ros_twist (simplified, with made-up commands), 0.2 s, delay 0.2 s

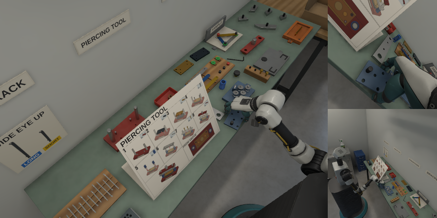R 471 -289 19, -1 -14 -99, 100 3 -2, 73, tips 15 3 124, 23 89 125, 6 91 125, -10 40 66, -21 39 59. Base. Camera 384 379 917, 35 -46 -82, -81 -58 -2

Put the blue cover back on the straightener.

twist: {linear: {x: -0.003, y: 0.003, z: -0.002}, angular: {x: 0.00, y: 0.00, z: 0.00}}
gripper: {position: 0.049}
thumb: {thumb_x: 0.002, thumb_y: 0.017, thumb_z: -0.003}
index: {index_x: -0.001, index_y: -0.006, index_z: -0.002}
middle: {middle_x: 0.000, middle_y: 0.016, middle_z: -0.004}
ring: {ring_x: 0.001, ring_y: 0.000, ring_z: -0.006}
little: {little_x: 0.000, little_y: -0.001, little_z: -0.007}
cmd_vel: {linear: {x: 0.000, y: 0.000}, angular: {z: 0.00}}
